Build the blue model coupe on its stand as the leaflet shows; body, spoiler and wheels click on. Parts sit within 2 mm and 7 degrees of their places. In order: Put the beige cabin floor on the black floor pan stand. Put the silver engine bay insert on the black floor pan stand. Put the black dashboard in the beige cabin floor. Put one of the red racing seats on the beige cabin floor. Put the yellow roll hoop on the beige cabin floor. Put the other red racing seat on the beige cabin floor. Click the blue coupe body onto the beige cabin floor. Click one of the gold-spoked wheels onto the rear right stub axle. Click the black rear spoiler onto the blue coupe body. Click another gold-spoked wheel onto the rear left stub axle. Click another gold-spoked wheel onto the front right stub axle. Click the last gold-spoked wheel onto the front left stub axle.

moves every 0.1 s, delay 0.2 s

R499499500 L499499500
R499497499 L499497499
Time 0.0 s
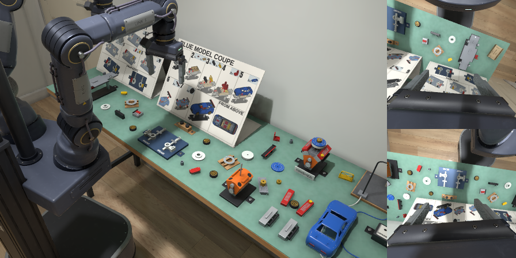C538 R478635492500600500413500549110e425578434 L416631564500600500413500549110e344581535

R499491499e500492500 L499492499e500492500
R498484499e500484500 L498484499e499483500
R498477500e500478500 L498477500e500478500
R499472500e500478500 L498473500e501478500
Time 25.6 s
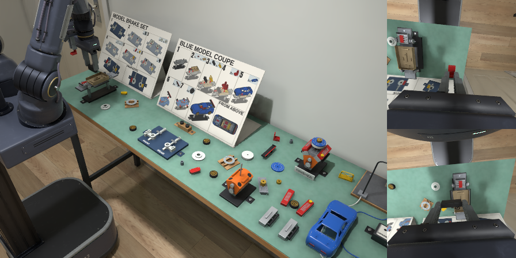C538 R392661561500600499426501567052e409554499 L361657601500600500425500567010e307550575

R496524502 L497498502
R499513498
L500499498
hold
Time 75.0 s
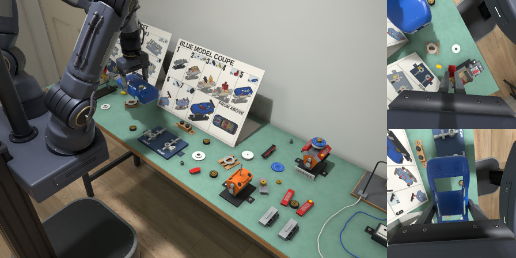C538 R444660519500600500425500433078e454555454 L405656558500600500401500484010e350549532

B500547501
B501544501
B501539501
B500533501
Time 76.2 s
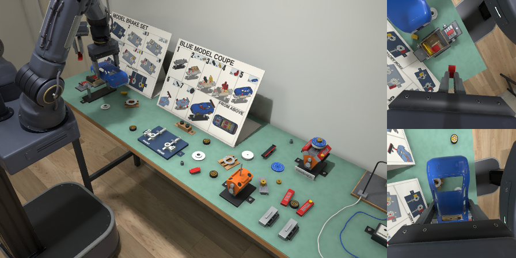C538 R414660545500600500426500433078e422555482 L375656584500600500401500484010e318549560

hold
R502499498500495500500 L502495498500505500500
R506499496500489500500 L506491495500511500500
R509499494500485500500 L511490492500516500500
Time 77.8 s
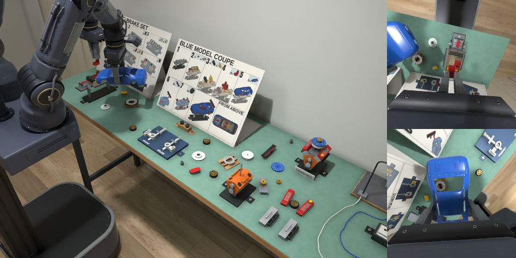C538 R428660537500600500497500400078e426557473 L397657571500600500420500561010e332553561

R509499494500483499500 L499527499
R507499495500487499500 L498513499
R505499496500490500500
hold
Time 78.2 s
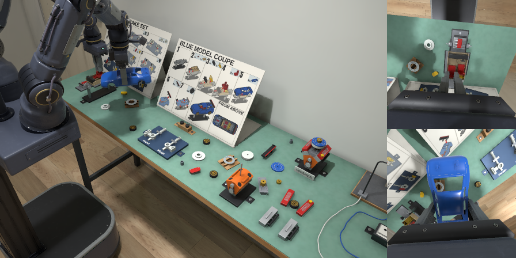C538 R433660535500600500523500403078e427557470 L397670570501600500425501567010e340557564

hold
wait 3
L500500500
L500502501
L499504501
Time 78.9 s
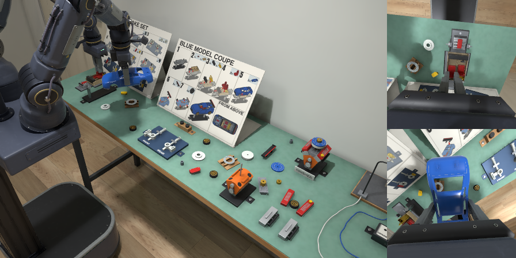C538 R434660534500600500529500404078e427557469 L397671570501600500425501567010e340558564

L499504500
L499505499
L499505499
L498505500
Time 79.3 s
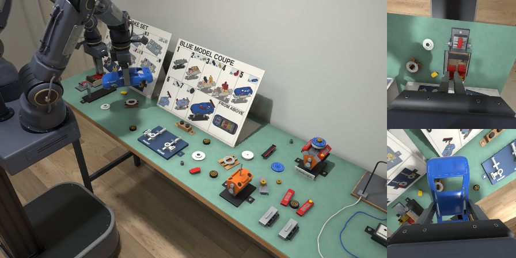C538 R434660534500600500529500404078e427557469 L398672570501600500425501566010e341558564

L499504500
L499503500
hold
hold
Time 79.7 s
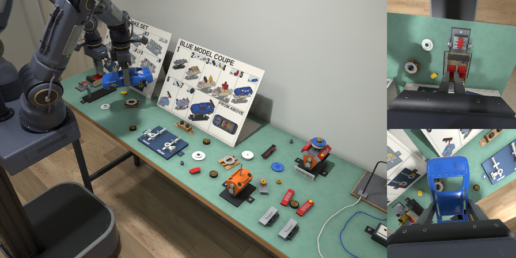C538 R434660534500600500529500404078e427557469 L398674570501600500425501567010e343559565

L499500500500500501510
L499500500500500501506
hold
hold
L499492500
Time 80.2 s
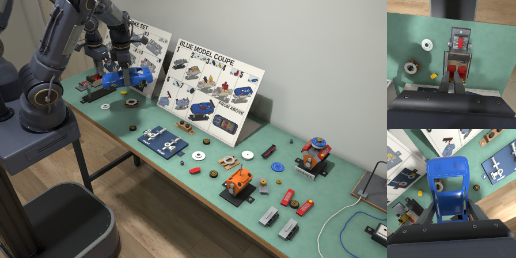C538 R434660534500600500529500404078e427557469 L398674570500600500425500567016e343560565

L499479500500499499500
L496468503501495499522
L490465509502489499500
R497493501500498500500 L483472518503485499500
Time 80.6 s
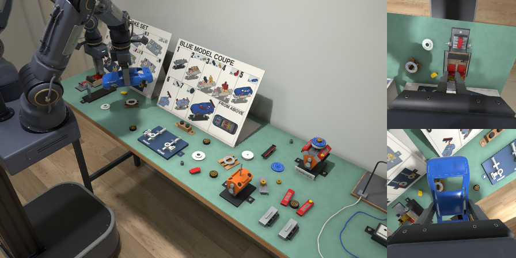C538 R434660534500600500529500404078e427557469 L398671570500600500425500566016e341558564

R494481504500495500500 L476483526504483499500
R487471510500491500500 L471492531504482500500
R478467517500488499500 L469497533504481500500
R470471524500486500500 L468499535504482499500
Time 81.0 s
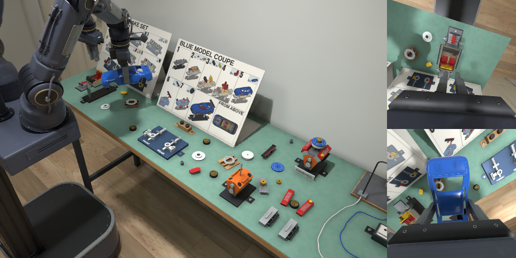C538 R433657535500600500532500405078e426557468 L392659577502600504413499550016e330553562

R464478529500486500500 L467499536504482499500
R461489531500487500500 L468499535504482500500
R460495532500487500500 L468499536504481500500
R460499532500488500500 L468499535504482500500
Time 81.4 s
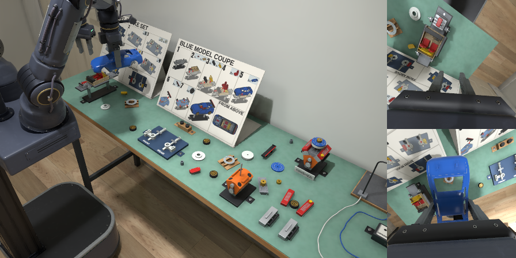C538 R422645544500600500549500413078e425556472 L379659592501600510403498525038e322551562

R460500532500488500500 L468499534504482500500
R460504531500488500500 L467499534504482500500
R462511530501489500500 L468499534504482499500
R469523525501491500500 L469501533504482499500
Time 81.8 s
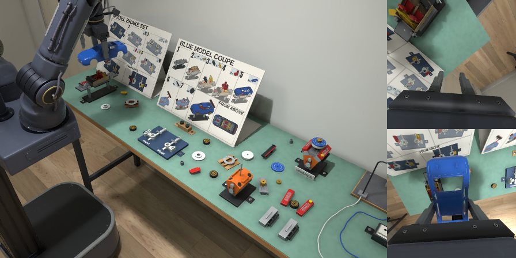C538 R405644558500600499564499424078e427559488 L365659607497599515400498498038e317550564

R480536515500494500500 L473503530504483500500
R491544506 L479506523503486500500
R497547501 L485508514503489500500
R500539499 L492506506502493500500
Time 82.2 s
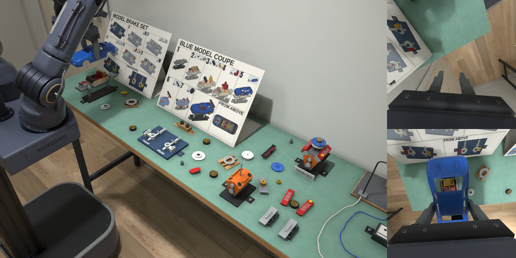C538 R392653569501600499574499433078e426565505 L353659621494598519404500472038e316551566

R500530498 L497503502501497501500
R500517498
hold
hold
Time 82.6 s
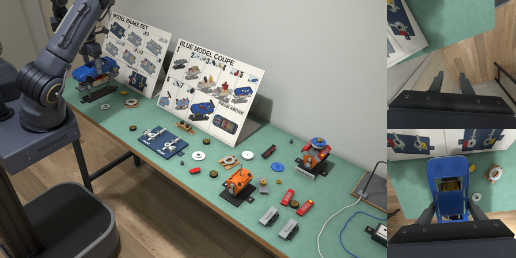C538 R392670569501600499574499433078e427571513 L348662626492598520408500462038e318552568

R500499499
hold
hold
hold
hold
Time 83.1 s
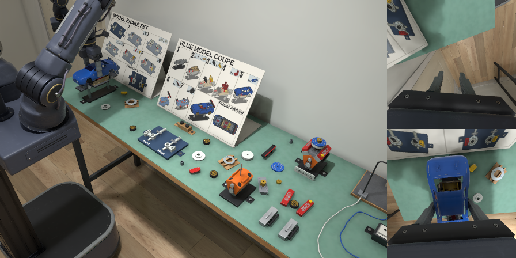C538 R392672569501600499574499433078e427572513 L349662626491597521408500462038e318552568

R500500499
R501501499
R501503499
R500505499
R500506499
R500505499
R500505499
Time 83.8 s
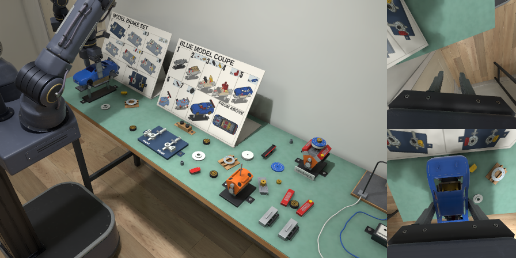C538 R392674569500600499574499433078e427572514 L349662626491597521408500462038e318552568

R499505499
R499505499
R500505499
R500505499
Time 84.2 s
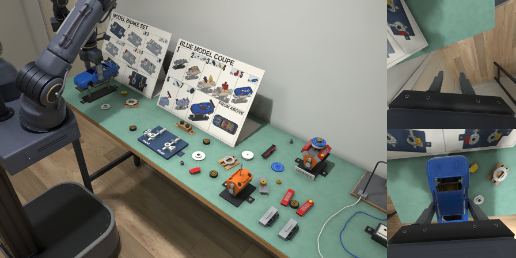C538 R392676569501600499574499433078e427573515 L349662626491597521408500462038e318552568

R500505499
R500505499
R500505499
R500505499
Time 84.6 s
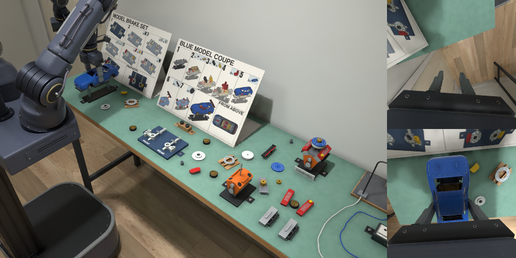C538 R392679569500600499574499433078e427574516 L349662626491597521408500462038e318552568

R500506499
R500508499e503507504
R500509499
hold
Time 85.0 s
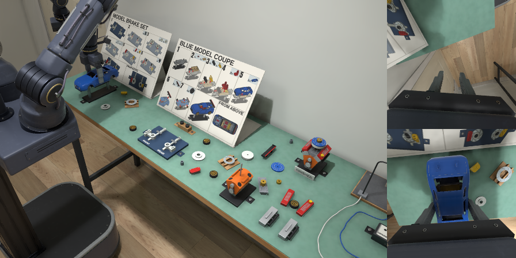C538 R392680569500600499574499433078e427575517 L349662626491597521408500462038e318552568

R500506500
R500504500
R500501500 L499499499
R500499500
R500498500
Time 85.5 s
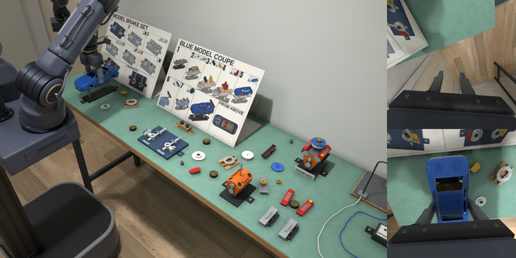C538 R392680569500600499574499433078e428576517 L349662626491597521408500462038e318552568

R500497500
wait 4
R500499499
hold
hold
hold
R500499499500500500510
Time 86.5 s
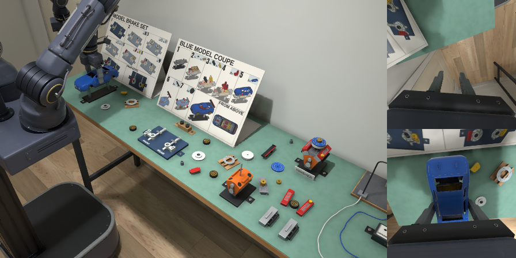C538 R392680569500600499574499433078e428576517 L348662626491597521408500462038e318552567

L500499499
hold
hold
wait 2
R499494499
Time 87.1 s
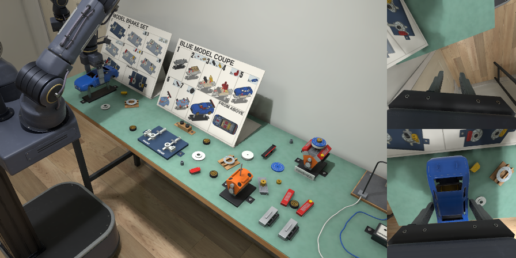C538 R392680569500600499574499433088e428576517 L348662626491597521408500462038e318552568

R500479499
R501464499500501500500
R503453499501504500500
R510456495501509500500
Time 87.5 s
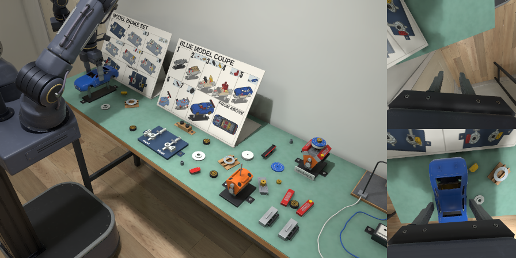C538 R392677569500600499574499433088e428574515 L349662626491597521408500462038e318552568

R523471490500515500500
R534486485500518500500
R540496482500519500500
R542498481500520499500
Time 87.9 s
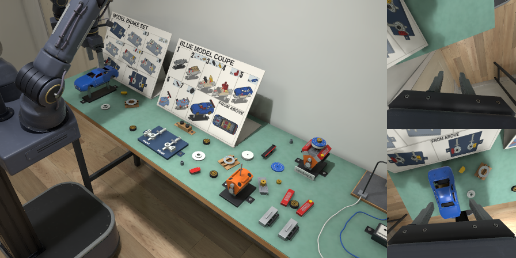C538 R399659566500600500562500422088e428566504 L348662626491597521408500462038e318552568

R543499481500520499500
R543500481500519500500
R544500480500520500500
R544500481500520499500
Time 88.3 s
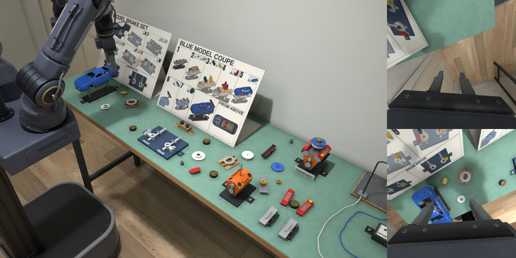C538 R417659559501600500538500407088e430563492 L349662626491597521408500462038e318552568

R544499481500520499500
R544499481500520499500
R543500481500520499500
R542501481500519499500
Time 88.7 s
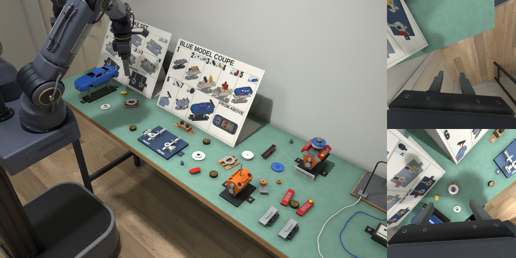C538 R436659551501600500509500400088e432562483 L349662626491597521408500462038e318552568

R539503482500519499500
R532505486500516499500
R522508491500513499500
R512508494500509499500
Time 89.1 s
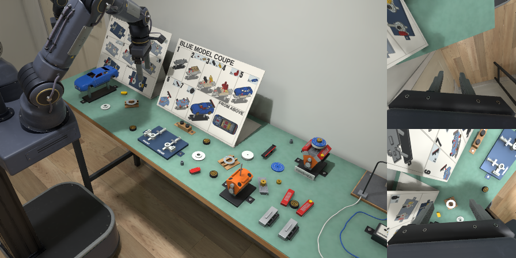C538 R453660543502600500481500402088e433562478 L349662625491597521408500462038e318552568

hold
R500501499
hold
hold
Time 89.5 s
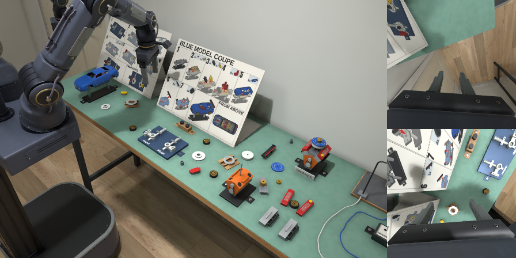C538 R458662542503600499471500404088e435563478 L349662625491597521408500462038e318552568

R499499499 B500499500
B500494500
B500486499
B500477499
B500469498
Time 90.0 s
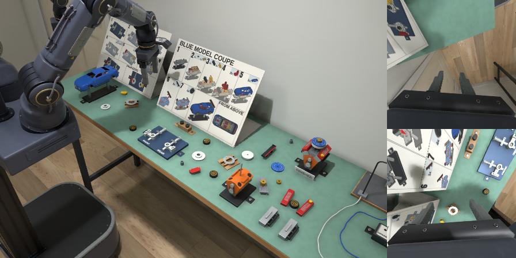C538 R458662541503600499471500404088e435563478 L349662625491597521408500462038e319552567

B500461498
B500454497
B500446497
B500442496
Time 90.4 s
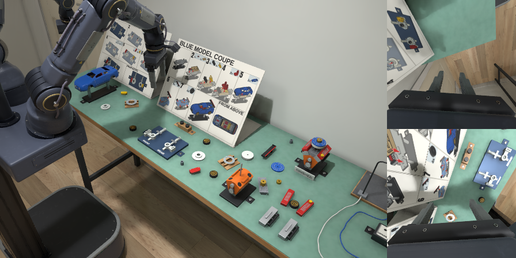C538 R468662533503600499470500404088e444563469 L359662617491597521407500462038e328552559

B500437496
B500433496
B500430496
B500428496
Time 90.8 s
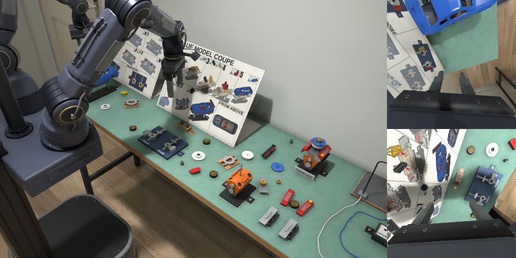C538 R487662516503600499469500405088e463563452 L379662601492597521407500463038e348552544

B500426496
B500426495
B500428495
B500430496
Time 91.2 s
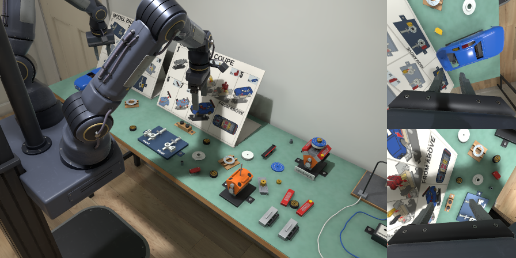C538 R510662495503600499468500405088e485563432 L403662581492597521407500464038e371552524

B500435496
B500439496
B500443497
B500449497
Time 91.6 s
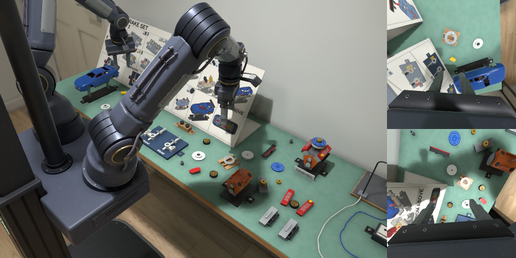C538 R530663475503600499467500406088e507563411 L425662564492597521406500466038e394552505

B500456497
B500463498
B500471498
B500480499
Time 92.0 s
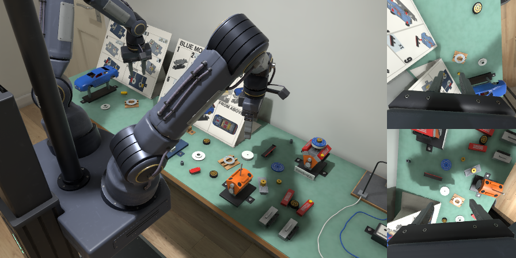C538 R550663457503600499466500406088e523563395 L445662546492597521406500467038e411552490

B500488499
hold
hold
hold
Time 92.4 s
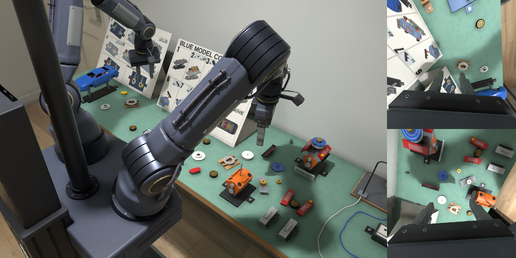C538 R557663450503600499466500406088e530563388 L452662540492597521406500467038e418552484

hold
hold
R500500500500505500500
R501501501500511500500
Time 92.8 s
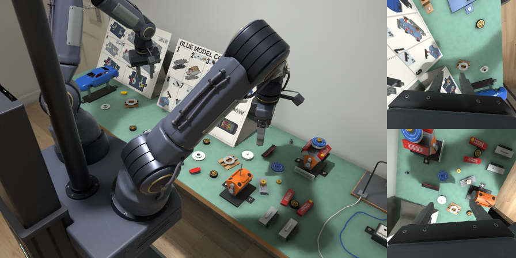C538 R556662450503600499466500406088e530563388 L452662540492597521406500467038e418552484

R501502502500516500500
R502503503500518499500
R502503503499519499500
R502503503499520500500 L501500498
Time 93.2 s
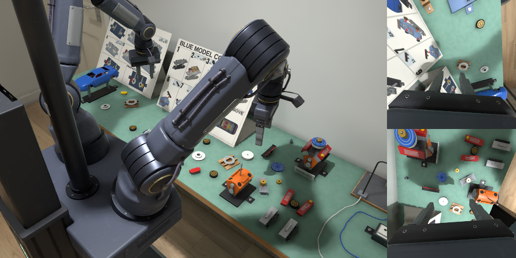C538 R557663451503600499453500412088e530563390 L452662540492597521406500467038e418552484

R502503503500520500500 L510500490500499500500
R502502502500519500500 L520501480500498500500
R502502502500519499500 L531502470501497500500
R502503502499519499500 L536503466501497500500
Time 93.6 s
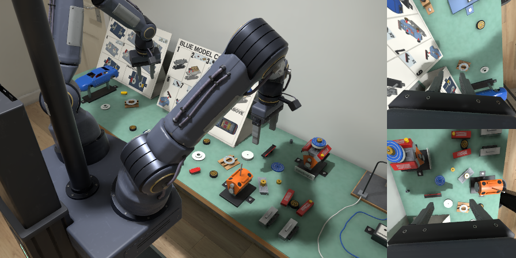C538 R558665453503600497430500428088e531564393 L454662539492597521406500467038e419552483

R502503503499519500500 L539503463500497500500
R502503503500520500500 L540503463500497500500
R502503503500520499500 L540504463501497500500
R502502503500519499500 L539503463501497500500
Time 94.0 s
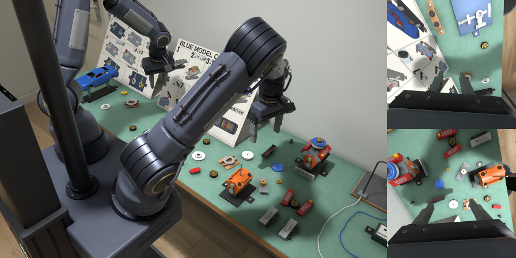C538 R559666454502600495413499451088e531565397 L468663525491597521407500462038e429552478

R502502503500519500500 L540503462500497500500
R502503503499519500500 L540503463500497500500
R502503503499520500500 L540504463500497500500
R501502503500520500500 L539504464501497500500
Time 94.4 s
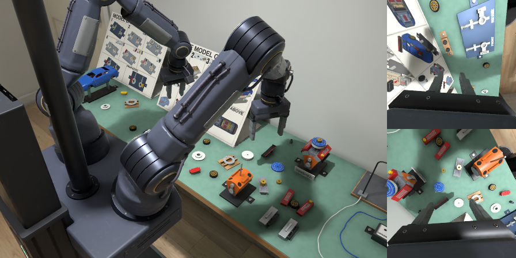C538 R561668455501600495403500478088e531565400 L486665510489597522409500458038e441555469

R501503502500519500500 L538507464501496500500
R501503503499519500500 L537512464500496499500
R502503504499520500500 L532523470500497500500
R501502504500520500500 L525534477500497500500
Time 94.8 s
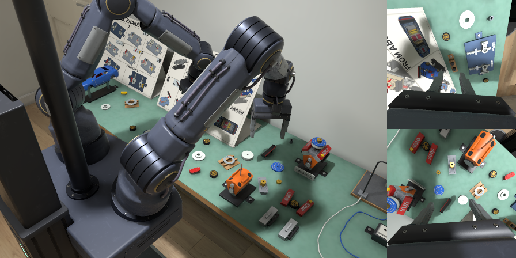C538 R562669456499600494400500506088e531567403 L503667495488597523411500454038e453561460

R501502503500519500500 L514542487500497500500
R501502503500519500500 L505545496500498499500
R501503504499519500500 L499536502
R501503504499519500500 L496526504
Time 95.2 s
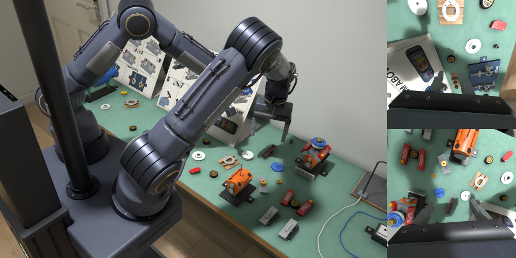C538 R563671458497600494406499535088e531568406 L514681484486596522414499449038e466572455

R501502503500519500500 L497512503
R501502503500520500500
R502502504500520500500 L499499500
R502503504500519500500
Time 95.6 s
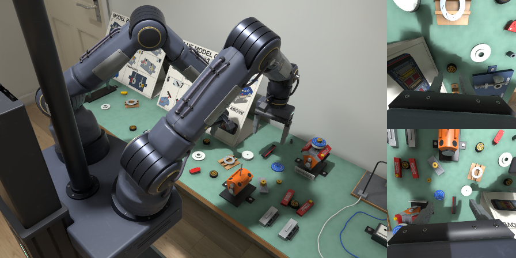C538 R564672459495600494420500560088e531569409 L514693486486597522414500449038e471578456

R501503503500519500500
R501503503499520500500
R501502504499519500500
R501502504500519501500
